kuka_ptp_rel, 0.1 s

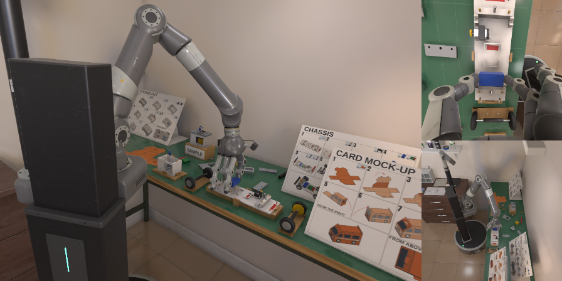R joints 11 27 -53 124 10 43 118, 269 -401 78, -9 -14 -99, -90 44 2, 49, tips 0 -38 176, 30 96 175, 0 35 178, -30 96 176. Torso joints 690. Base. Camera -641 -450 539, 93 15 -33, 19 -98 7

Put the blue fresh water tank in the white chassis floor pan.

PTP_REL {A1 0.62, A2 0.52, A3 0.67, A4 0.14, A5 0.89, A6 -0.73, A7 -0.32}
GRIP(34.0)
